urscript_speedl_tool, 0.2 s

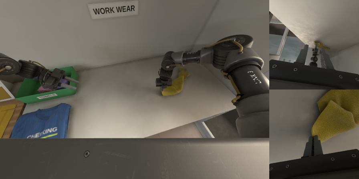R 223 612 414, 10 99 0, 99 -10 -3, 3. L -360 438 328, 79 61 0, 0 0 100, 34. Base. Head 0 56. Camera 669, 0 83 56, 100 0 0

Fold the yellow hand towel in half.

speedl(in_tool([0.003, 0.005, -0.112, 0.12, 0.01, 0.16]), a=5) # right
rq_move(242) # right
speedl(in_tool([0.000, 0.000, 0.000, 0.00, 0.00, 0.00]), a=5) # left
rq_move(176) # left
set_base([0.000, 0.000, 0.00])
set_head([0.00, 0.00])
